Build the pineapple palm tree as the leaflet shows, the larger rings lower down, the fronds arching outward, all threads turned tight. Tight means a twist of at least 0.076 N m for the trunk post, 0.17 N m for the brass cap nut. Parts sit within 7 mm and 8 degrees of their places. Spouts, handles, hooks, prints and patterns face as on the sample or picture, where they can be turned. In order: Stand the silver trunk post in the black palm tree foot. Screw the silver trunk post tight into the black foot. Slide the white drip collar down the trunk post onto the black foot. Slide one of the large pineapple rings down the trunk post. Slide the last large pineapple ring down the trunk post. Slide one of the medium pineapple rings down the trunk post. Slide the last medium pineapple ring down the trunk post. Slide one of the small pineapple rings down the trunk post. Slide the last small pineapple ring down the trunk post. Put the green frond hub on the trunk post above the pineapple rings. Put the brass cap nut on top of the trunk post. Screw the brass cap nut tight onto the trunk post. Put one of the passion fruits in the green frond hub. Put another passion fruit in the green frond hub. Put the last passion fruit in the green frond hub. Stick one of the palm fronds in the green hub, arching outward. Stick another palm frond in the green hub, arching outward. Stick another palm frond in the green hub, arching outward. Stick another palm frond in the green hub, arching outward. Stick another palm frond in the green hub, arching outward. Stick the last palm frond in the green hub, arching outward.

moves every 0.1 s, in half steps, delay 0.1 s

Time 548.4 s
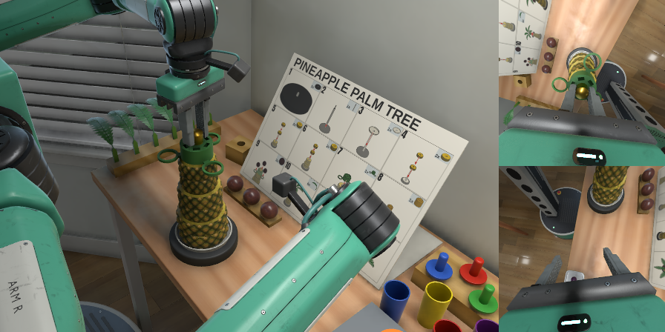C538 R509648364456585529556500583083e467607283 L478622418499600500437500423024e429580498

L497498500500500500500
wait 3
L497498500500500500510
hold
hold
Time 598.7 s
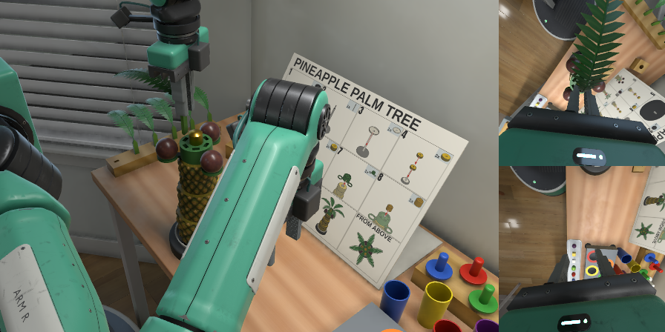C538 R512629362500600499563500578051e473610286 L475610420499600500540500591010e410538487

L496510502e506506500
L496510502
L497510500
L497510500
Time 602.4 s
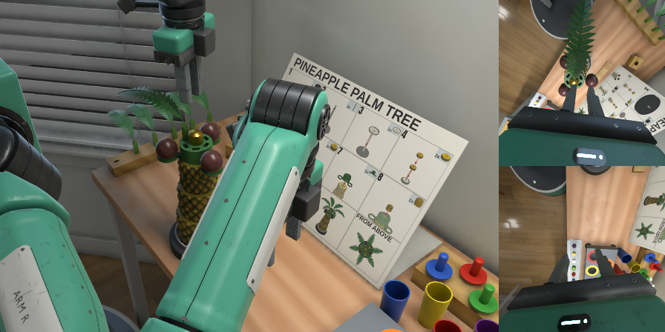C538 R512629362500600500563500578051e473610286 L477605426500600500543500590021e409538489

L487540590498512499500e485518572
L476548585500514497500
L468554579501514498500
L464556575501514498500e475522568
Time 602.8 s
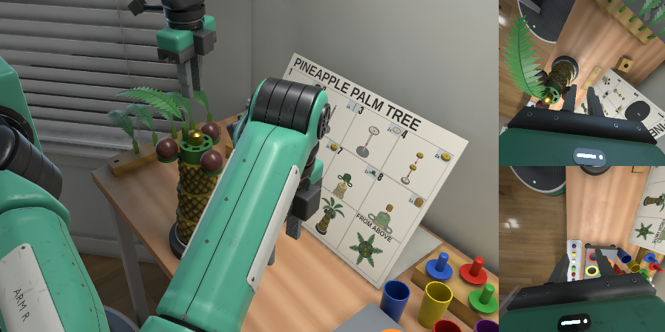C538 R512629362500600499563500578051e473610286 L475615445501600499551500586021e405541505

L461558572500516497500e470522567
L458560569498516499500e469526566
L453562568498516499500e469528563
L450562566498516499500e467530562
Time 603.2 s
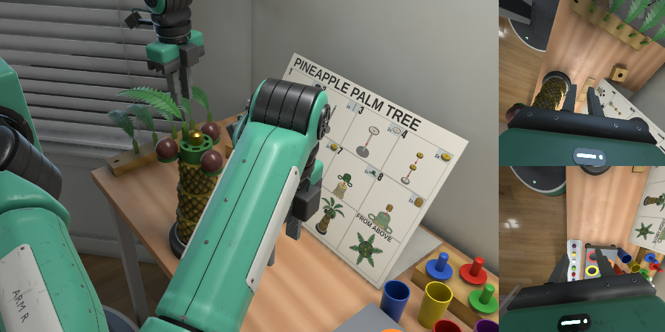C538 R512629362500600500563500578051e473610286 L466628461502600498561500579021e398546521

L447562560498516499500e464530559
L444564558498516499500e464532556
L444562555498516499500e462532552
L440562551500516500500
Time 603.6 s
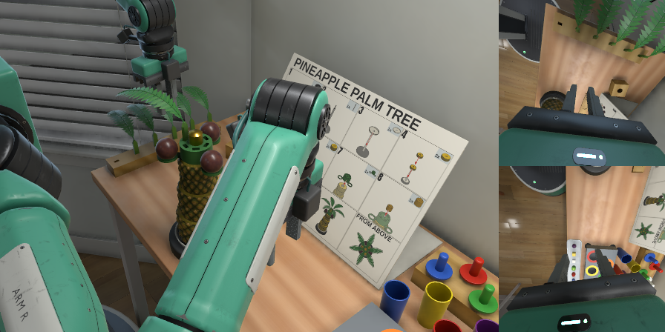C538 R512628362500600500563500578051e473610286 L455642474503600496570500571021e390553534

L436562545500514500500
L433558537498512499500
L434548527498508499500e462518531
L439538515500506500500
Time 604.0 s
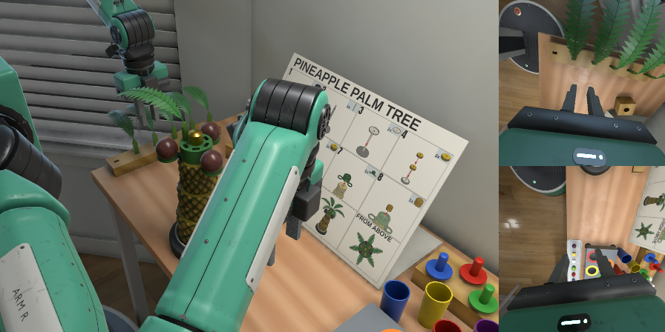C538 R512629362500600500563500578051e473610286 L442656484504600495577500564021e380560545

L451528507501506498500
L463520502500504500500
L479510503
hold
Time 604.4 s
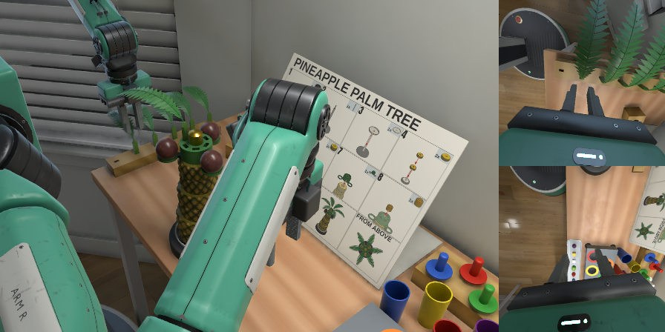C538 R512629362500600500563500578051e472610286 L433662485504600495579500561021e375562549

hold
hold
L497510500
L497526500
L497538500
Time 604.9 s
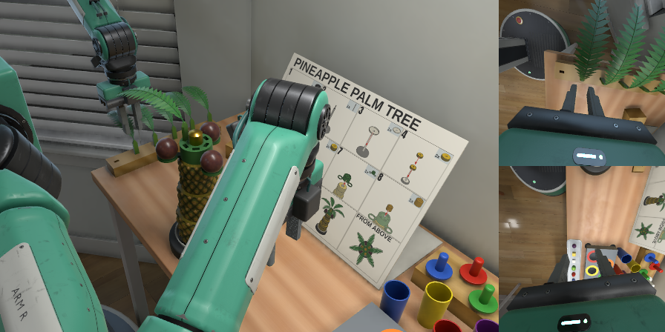C538 R512629362500600500563500578051e472610286 L432663485503600495579500561021e375563549

L499542502
L499536502e518516497
L497526500501500498479
hold
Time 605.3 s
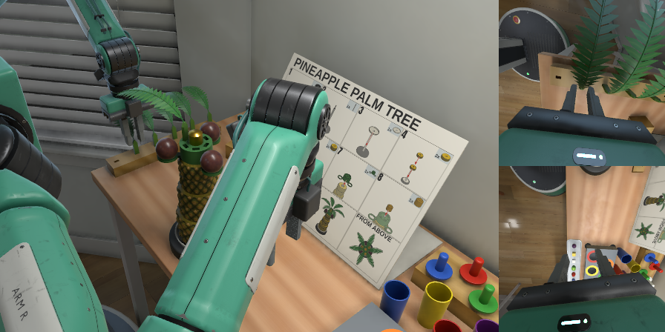C538 R512629362500600499563500578051e473610286 L432671486503600495579501561021e379567549

hold
L497500500
L497498500
L497484500
L497466500
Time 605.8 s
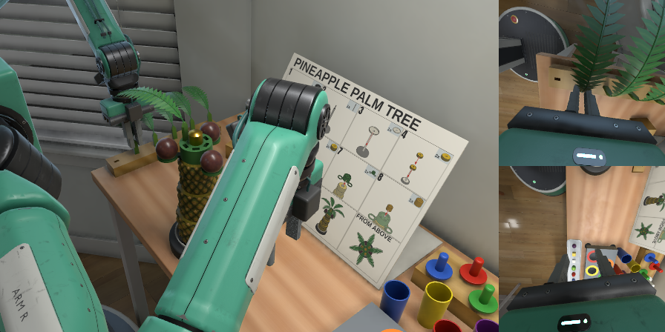C538 R512629362500600500563500578051e473610286 L432673486504600495579500561010e380567549

L497452500500502500500
L502448494500504500500
L517448475500512500500
L533446457500520500500e535476469
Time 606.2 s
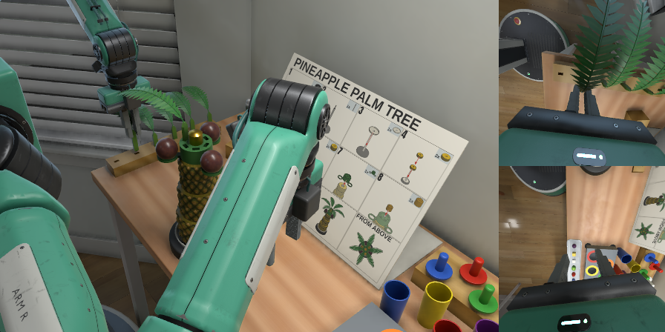C538 R512628362500600499563500578051e473610286 L433664485504600495580500560010e376563549

L543438445502528501500e546476463
L544432440502538501500e546476460
L543428439502544501500
L544426440500546500500
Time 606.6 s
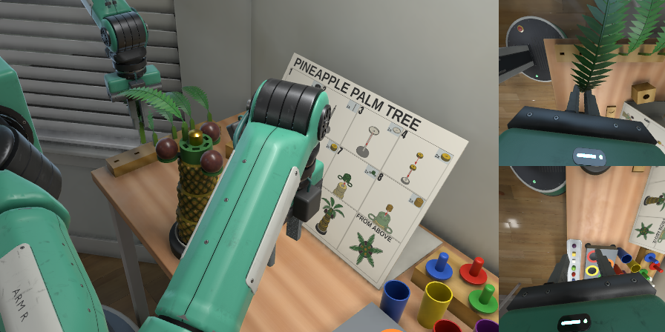C538 R513629362500600499563500578051e473610286 L442651474502600496591500541010e384558541

L543426442500550500500
L543426442503554500500e545490457
L543426442503556500500e546486450
L544424440501556498500
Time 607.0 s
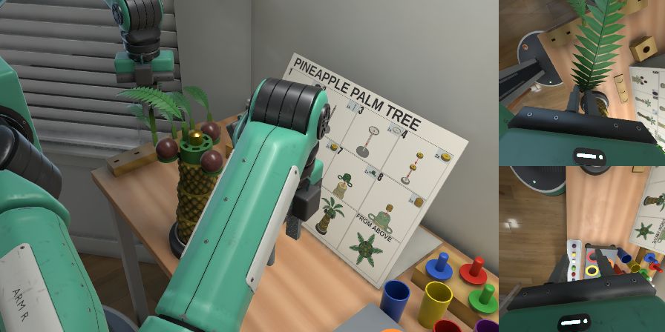C538 R512629362500600499563500578051e473610286 L452635461499600496600501505010e394555532

L544426440501556498500
L544428440503556497500
L547430440503554497500e547492437
L547430440501552498500e544490432
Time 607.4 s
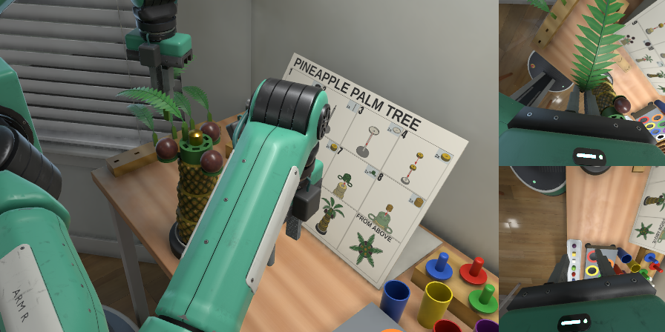C538 R512629362500600499563500578051e473610286 L462618447498600498593501462010e404554521

L547432437501548498500e545494428
L548438436501544498500e544498422
L549452432503540497500e544502416
L545470430501532496500e543508418
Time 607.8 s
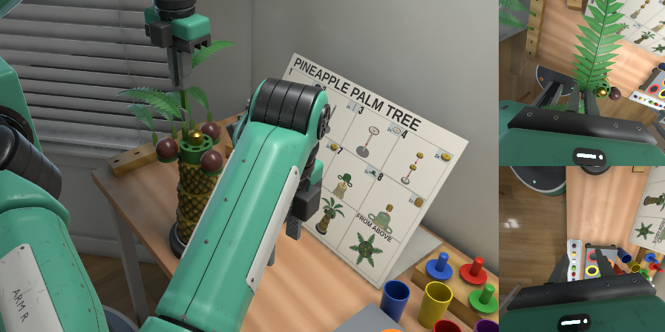C538 R512629362500600499563500578051e473610286 L473604434498600500573501431010e413552506

L535500445500522497500e533514438
L522524466498514499500
R496496502 L508536485
L500536497
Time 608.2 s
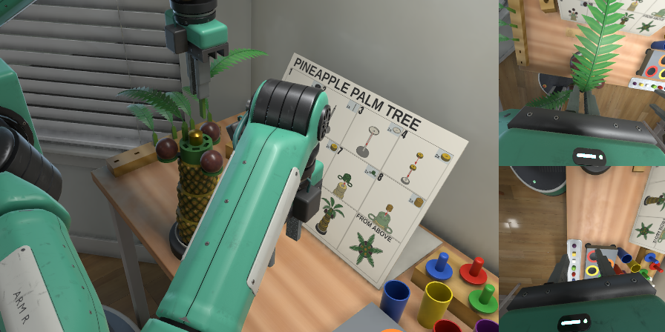C538 R512629362500600500563500578051e473610286 L482603421499600500559501419010e420554493

L497522500501500498500
L497506500
hold
hold
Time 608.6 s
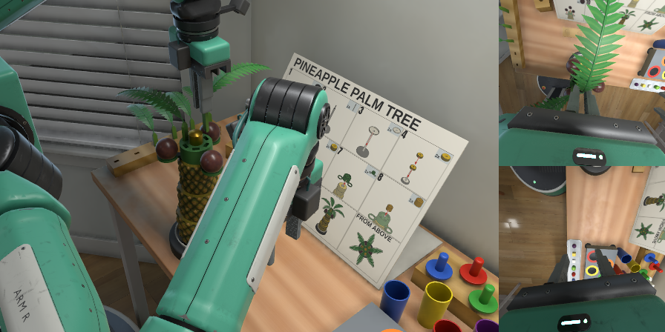C538 R512628362500600499563500578051e473610286 L482608421500600501558501419010e422557493

L496498502
L496502502
L496508502499498502500
L497510500
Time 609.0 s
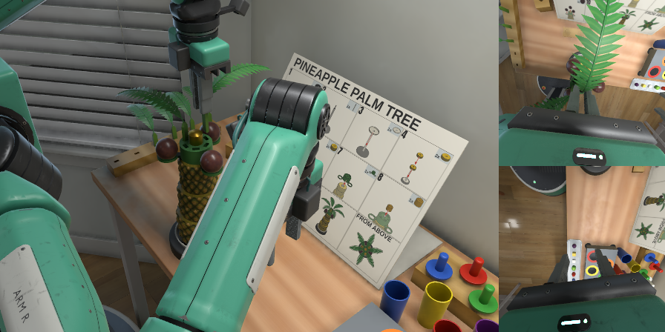C538 R512628362500600500563500578051e473610286 L482609421499600501558501419010e422557493

L497510500
L497510500
L496510502
L497510500
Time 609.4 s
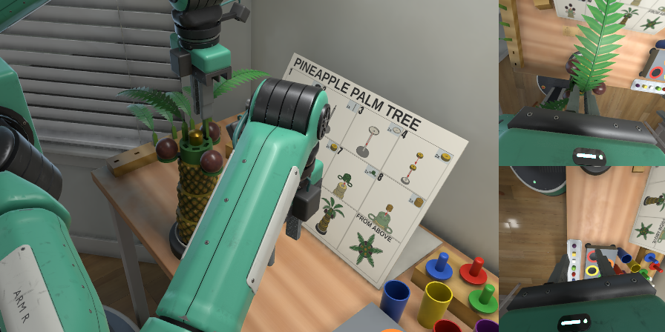C538 R512628362500600500563500578051e473610286 L482612421499600500559501419010e422558493

L497508500e503502497
L497510500500498500500e501502498
L497510500e503504497
L497512500500500500500e504508498
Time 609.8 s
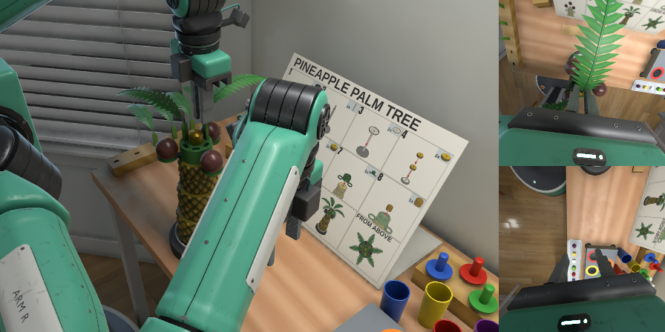C538 R512628362500600500563500578051e473610286 L482614421499600500560501420010e423559494

L499512502e504508498
L499512502
L497510500
L497510500
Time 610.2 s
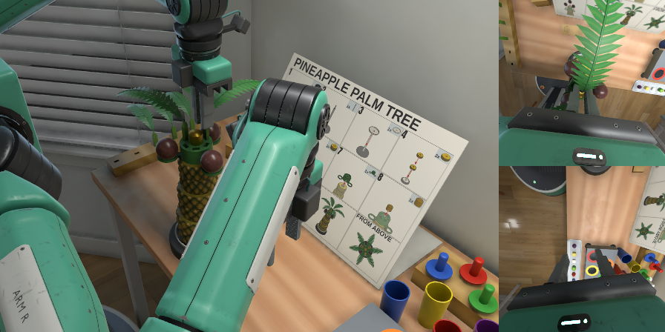C538 R512628362500600499563500578051e473610286 L482617421498600500559501420010e423560494

L497512500
L497512500
hold
hold
L497502500
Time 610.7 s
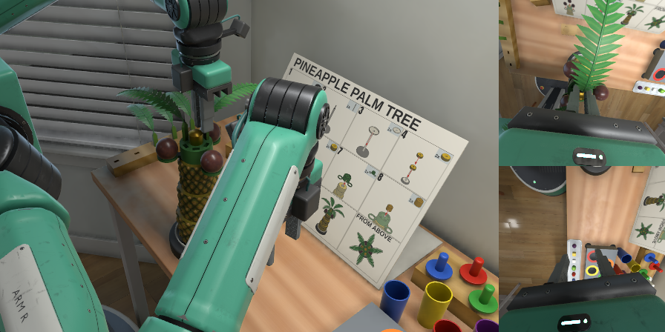C538 R512628362500600500563500578051e473610286 L482618421499600500559501420010e424561494

L497500500500500500511
L497498500
hold
hold
L496494499
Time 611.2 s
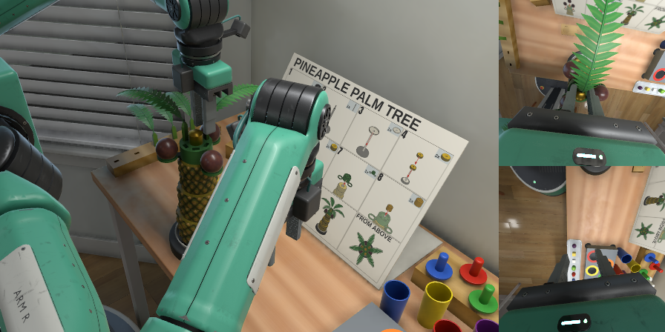C538 R512628362500600499563500578051e473610286 L482618421499600500559501420021e424561494

L496478499
L494460500
L493444499e491474489
L489440504500498500500e487470491
